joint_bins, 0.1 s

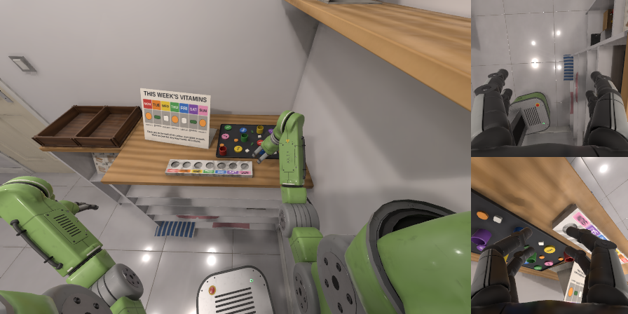R joints 11 -3 63 66 139 140 2, 574 -239 121, 31 16 -94, -48 88 0, 54, tips 18 -35 146, 18 35 147, -18 35 147, -18 -35 147. L joints 40 -25 84 63 117 139 -114, 383 503 113, 8 27 -96, 96 -29 0, 126, tips 18 74 147, 18 -74 147, -18 -74 147, -18 74 147. Torso joints 704. Base. Camera 107 -14 688, 64 -12 -76, -19 -98 0

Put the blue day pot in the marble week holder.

128 128 128 128 128 128 128 109 128 128 128 128 128 128 128 128 128 128 128 128 128 128 128 128 128 128 128 255 128 128 128 128 128 128 128 128 128 128 128 128 128 147 128 126
